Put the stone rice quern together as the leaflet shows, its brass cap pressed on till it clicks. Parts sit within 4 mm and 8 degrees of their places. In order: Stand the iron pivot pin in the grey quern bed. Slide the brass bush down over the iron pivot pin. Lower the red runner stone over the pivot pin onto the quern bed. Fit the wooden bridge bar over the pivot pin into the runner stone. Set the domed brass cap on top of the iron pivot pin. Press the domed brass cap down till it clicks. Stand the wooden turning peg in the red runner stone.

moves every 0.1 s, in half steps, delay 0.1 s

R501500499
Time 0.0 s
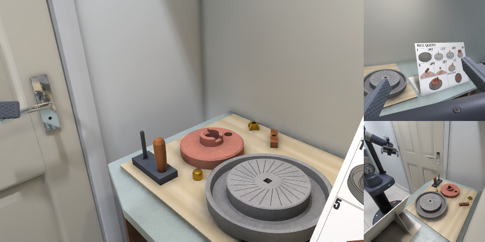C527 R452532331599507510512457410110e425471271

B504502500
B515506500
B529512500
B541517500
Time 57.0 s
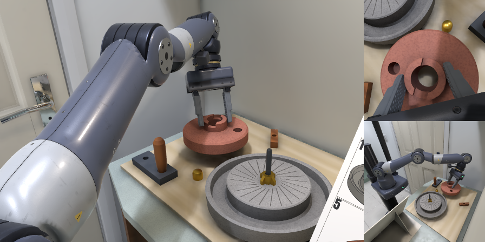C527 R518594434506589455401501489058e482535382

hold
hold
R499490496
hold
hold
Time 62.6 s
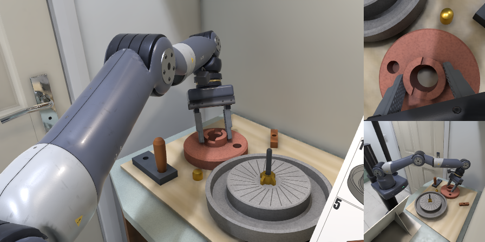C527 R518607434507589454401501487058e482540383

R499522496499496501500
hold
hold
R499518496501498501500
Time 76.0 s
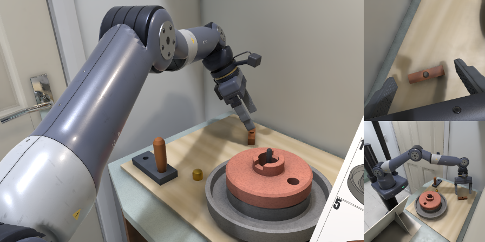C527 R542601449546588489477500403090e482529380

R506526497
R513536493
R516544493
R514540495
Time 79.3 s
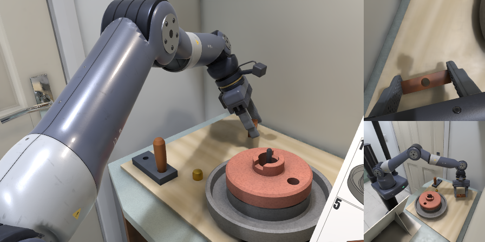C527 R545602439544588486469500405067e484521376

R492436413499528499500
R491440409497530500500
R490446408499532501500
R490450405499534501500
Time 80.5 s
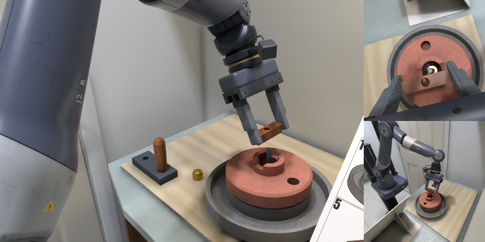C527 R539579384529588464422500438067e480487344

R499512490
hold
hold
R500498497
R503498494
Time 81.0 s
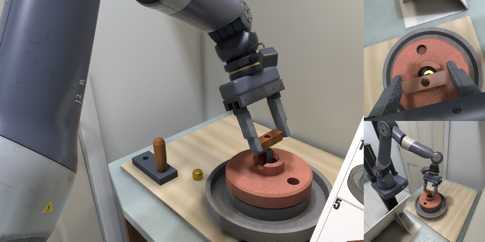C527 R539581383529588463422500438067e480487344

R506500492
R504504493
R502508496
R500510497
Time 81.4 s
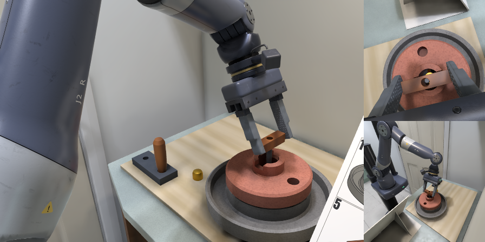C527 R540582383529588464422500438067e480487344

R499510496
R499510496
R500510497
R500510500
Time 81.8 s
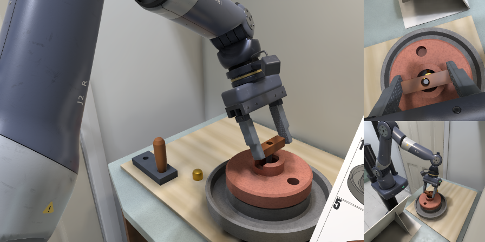C527 R540584382529588463422500438067e481488345

R499510499
R500508497
R500508497
R500510497
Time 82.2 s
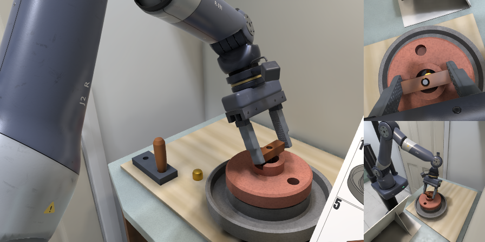C527 R540587382529588463422500438067e482488346

R499510499
R499510499
R500508497
R500504497
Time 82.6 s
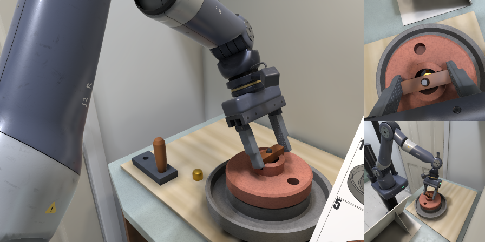C527 R540589382529588464422500438067e482489347

R500500497500500500512
hold
hold
hold
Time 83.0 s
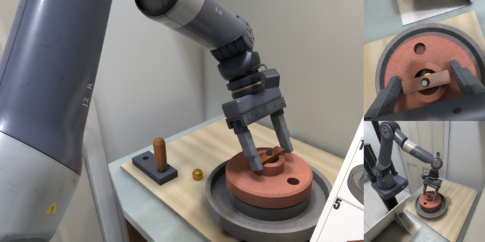C527 R540589382529588463422500438079e482489347

hold
hold
R491490505
R484482515501504499500
R474476525511520495500
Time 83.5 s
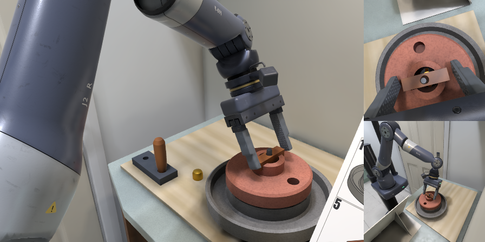C527 R538587384529588463421501439079e481489347

R465476533523542492500
R462482533533562491500
R464490529538576491500
R465496525540584493500
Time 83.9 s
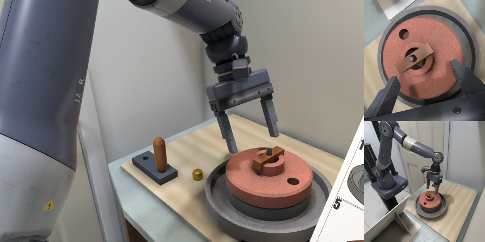C527 R530584392521594474403516479079e478487345

R467500520537584495467
R468504519533586499500
R470506520531586504500
R471510519528588506500
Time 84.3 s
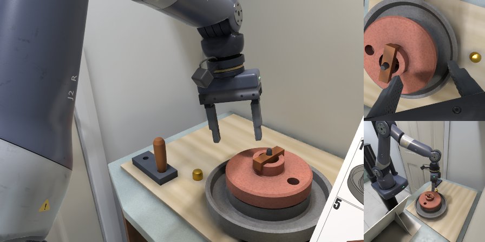C527 R524585397510599489412514545062e477484342

R471512516525590509500
R471512516522588512500
R471514513522588515500
R474516513519586520500
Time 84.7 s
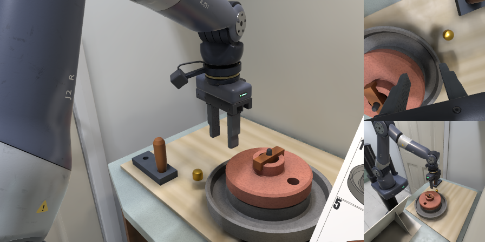C527 R517588401499600505459495591046e477483340

R474516513516586523500
R474518513512588527500
R476520512512588530500
R478524512509586533500
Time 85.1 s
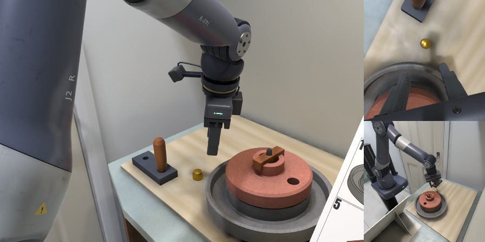C527 R512592404487597521525483595046e479483339

R476526512505582537500
R478530512503576538500
R483530511502566534500
R488526508501546524500
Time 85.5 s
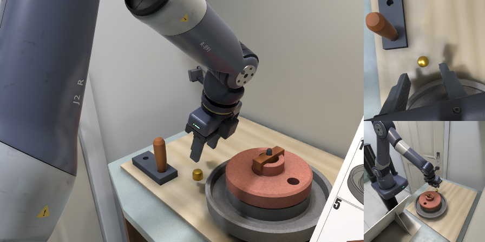C527 R508599407477591534576495565046e483486341

R493520504500524514500
R497512500500510506500
hold
hold
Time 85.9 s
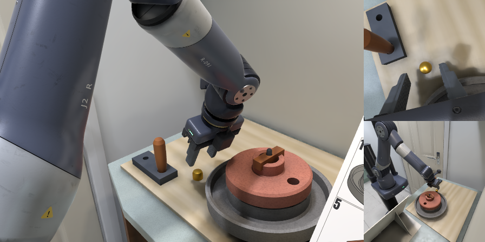C527 R507602408475590537583500555046e484487342

hold
R497510503
R494526505
R493540510500498500500
R491546508
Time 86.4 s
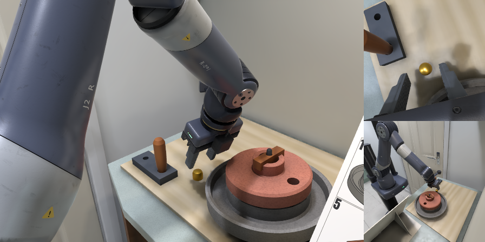C527 R506606409475590537583500555046e486490345

R491542508
R493530507
R497514503
R499504499
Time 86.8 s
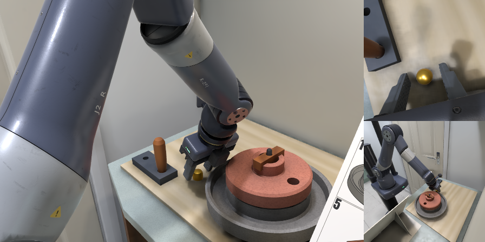C527 R504614411475590537583500556046e488494350

hold
R500498497503500500460
R500498497503500500460
R500498497500500500460
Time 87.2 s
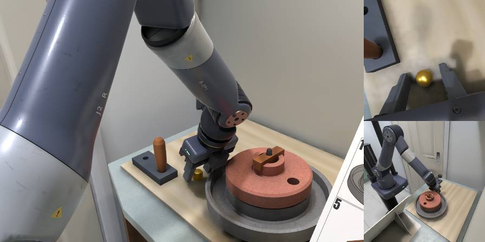C527 R504614411475589538583500556038e488494350

R500498500500500500467
R500498500500500500500
hold
hold
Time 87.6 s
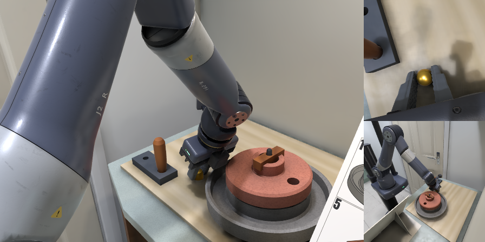C527 R505614411475589537583500556023e488494350

hold
R500486497
R500468497500502500500
R503442494500510500500
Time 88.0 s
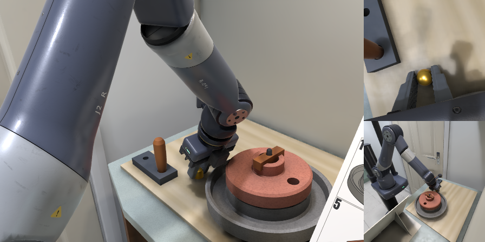C527 R505611411475589537583500556023e487492348

R509422492500518500500
R517408486500524500500
R526404481500530500500
R536408474500534500500
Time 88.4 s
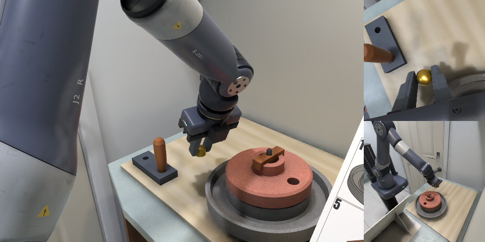C527 R508593409482589541592500540023e479483337

R543416467499536501500
R553432460499534501500
R564444454500534500500
R574460444500536500500
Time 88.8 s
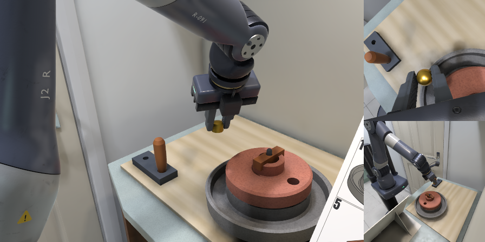C527 R520577400493589544599501514023e475477325

R580478439499534499500
R574502441499528499500
R565520449500522500500
R541530467500514500500
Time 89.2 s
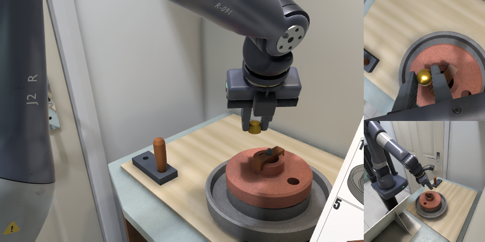C527 R535577388503589545600501493023e478476320

R519528482
R504516493500502497500
hold
hold
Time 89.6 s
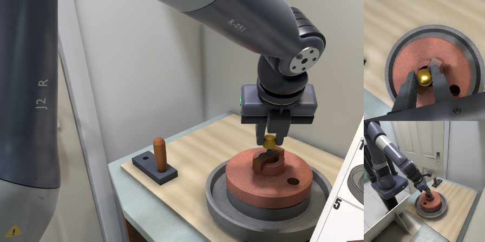C527 R538581386505589545599500489023e480477321

hold
hold
R501502499
R502506496
R502510496
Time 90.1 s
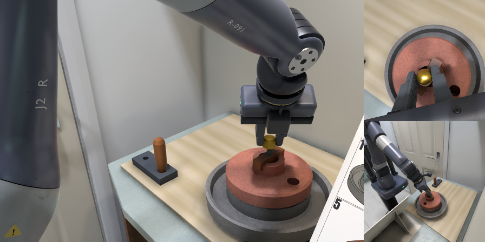C527 R538581385505589545599500490023e480477321

R500510497
R499510499
R499510499
R499508499
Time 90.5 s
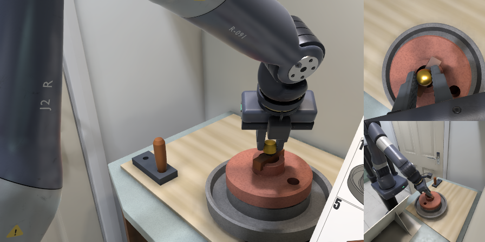C527 R538584385505589545599500490023e481478322

R499504499
R499500499501500499512
hold
R500498497500500500500
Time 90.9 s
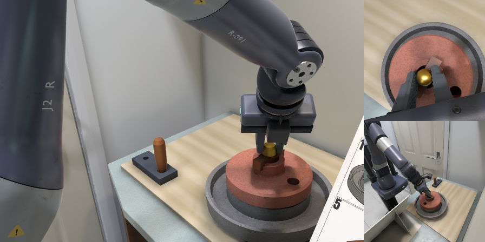C527 R538584385505589545599499490033e481478322

hold
hold
hold
R500488500
R500476503
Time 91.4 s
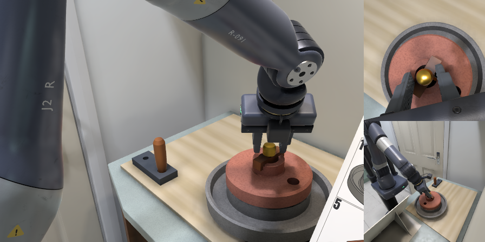C527 R538584385505589545599500489035e481478322

R498470504500500503500
R498474504
R501484501500500500500
hold
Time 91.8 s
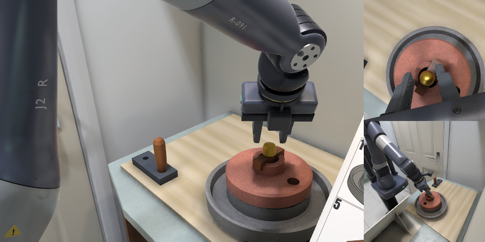C527 R538579386504589545599501489035e479477321

R499498499
R499498499500500500465
hold
hold
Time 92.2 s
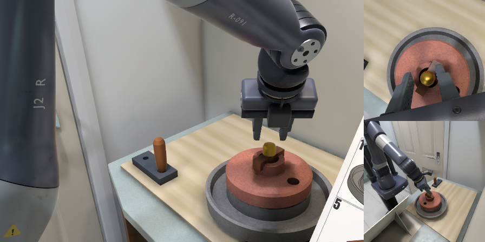C527 R538578386504589545599501490029e479477321

hold
hold
hold
hold
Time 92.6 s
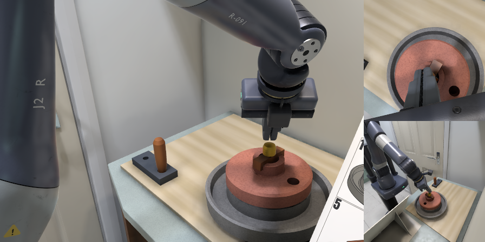C527 R538578386504589545599501490000e479477321

R499504499
R499508499
R500508500
R500508497
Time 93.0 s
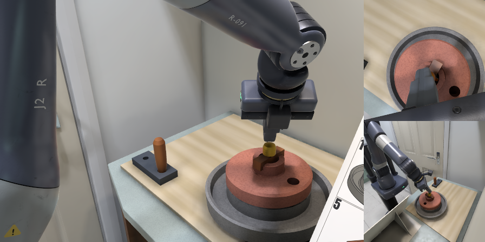C527 R538579386504589545599501489000e480477321

R500510497
R499514499
R499520499
R497524497
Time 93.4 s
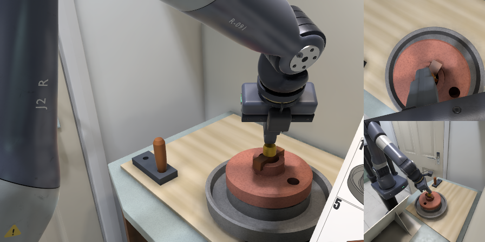C527 R539580387505589545599500490000e480477321

R497528497
R499528499
hold
hold
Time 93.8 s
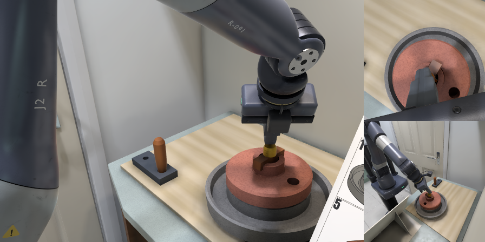C527 R539580386505589546599500489000e480477321

R499510499499500501500
R499492499499500501540
R496480501500500500540
R490470504500500500540
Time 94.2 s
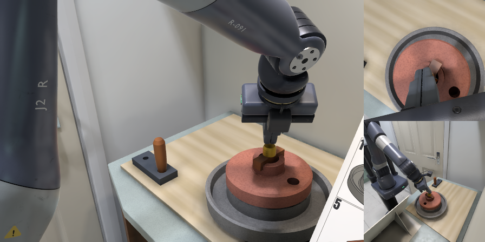C527 R538579386505589546599500489009e479477321

R467470512500500500540
R444474520
R424484528
R413494533500498500500
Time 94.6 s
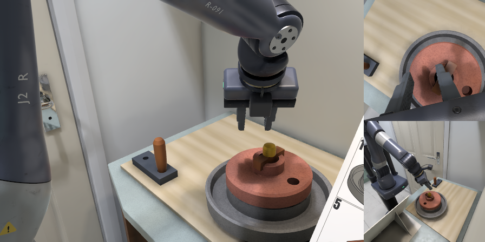C527 R527574391505589546599500489045e471474318

R410504536
R407510536503498500500
R410518536
R413522536501498501500
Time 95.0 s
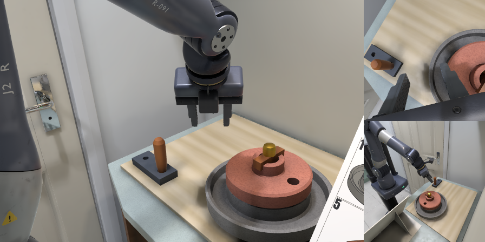C527 R507576400505588547600499491049e464473318

R416528536
R418532533501498501500
R428538532
R441542528
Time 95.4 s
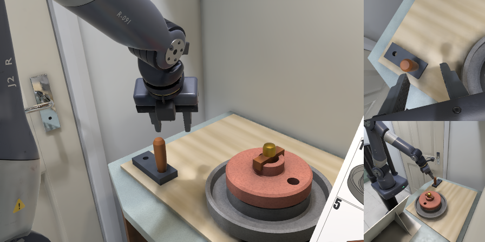C527 R490583408504588548600500492049e461474324

R464536520
R484524512
R496512504
hold
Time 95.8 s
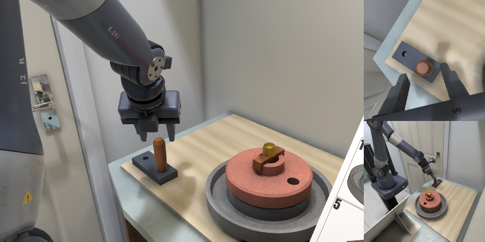C527 R485589412503588548600501492049e462476330

hold
R500510503501500499500
R501524510
R500538514
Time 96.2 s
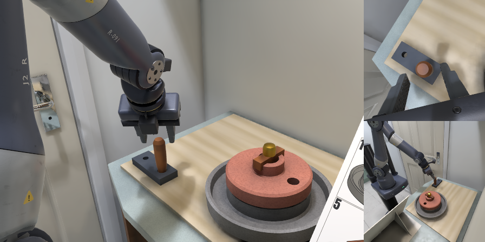C527 R485592413504587548600500492049e462477332

R500544517
R501540516503500500500
R503530511
R503516503
